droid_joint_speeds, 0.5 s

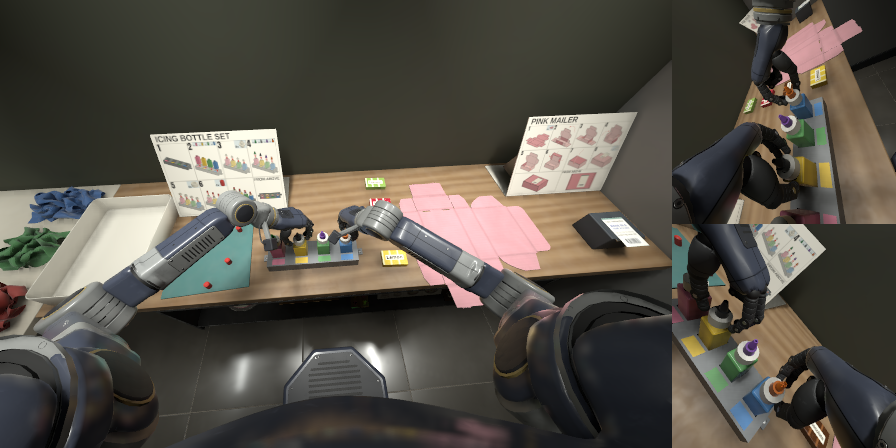R joints 45 43 -90 103 23 -69 35, 479 -73 116, 1 -1 -100, 94 35 0, 22, tips 10 29 124, 24 66 125, 6 66 125, -10 40 64, -21 40 58. L joints 49 54 -90 93 67 -57 -23, 474 84 116, 0 1 -100, -47 88 1, 39, tips 15 -19 125, 24 -74 125, 6 -74 125, -10 -40 66, -21 -39 59. Torso joints 719. Base. Camera 107 -6 710, 57 -4 -82, -7 -100 0

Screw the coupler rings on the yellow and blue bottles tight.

[0.00, 0.00, 0.00, 0.00, 0.00, 0.00, -0.01, 0.59, 0.001, -0.014, -0.001, -0.001, 0.011, -0.001, 0.000, 0.011, -0.001, 0.000, 0.000, 0.004, 0.000, 0.000, 0.002, 0.00, 0.00, 0.00, -0.01, 0.01, 0.01, -0.04, 0.60, 0.000, 0.000, 0.000, 0.000, 0.000, 0.000, 0.000, 0.000, 0.000, 0.000, 0.000, 0.000, 0.000, 0.000, 0.000, 0.000, 0.000, 0.000, 0.000]
